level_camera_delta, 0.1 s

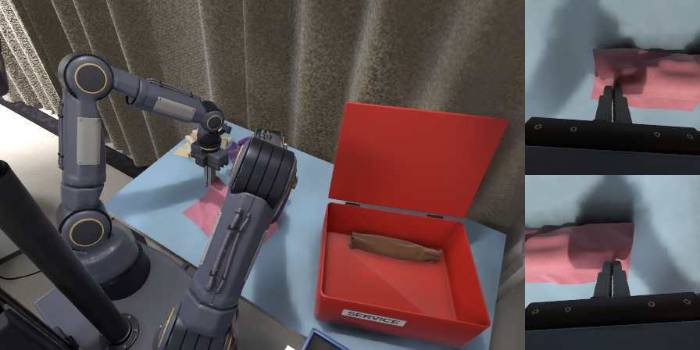R -7 765 610, -9 99 -14, 81 -1 -58, 2. L -166 765 723, -9 99 -14, 81 -1 -58, 2. Base. Camera 868, 0 72 70, 100 0 0

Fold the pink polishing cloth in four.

R491504489502501497498 L493505492503502499498
